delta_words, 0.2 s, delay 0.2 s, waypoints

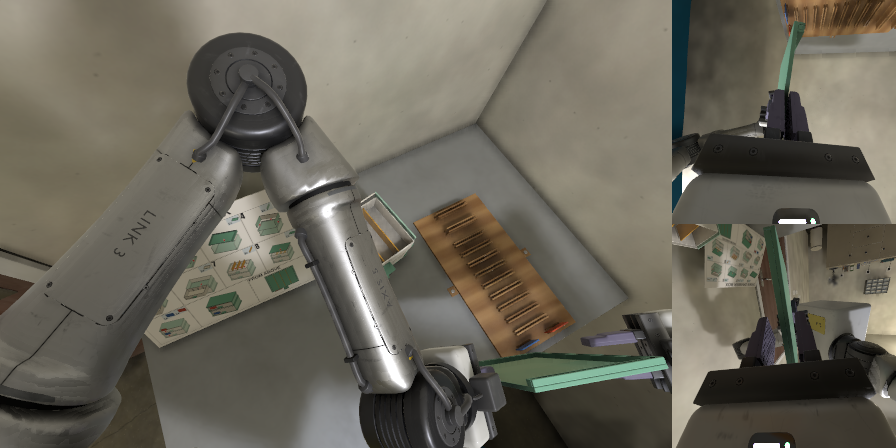R 364 460 7, -91 40 -10, 14 6 -99, 28. L 190 457 -21, 69 71 13, -13 -6 99, 5. Base. Head 17 66. Camera 815, 0 91 41, 100 0 0

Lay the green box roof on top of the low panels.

R right 32 up 13 away 3 tipaway 0 L right 0 ccw 1 close 5 B500500500
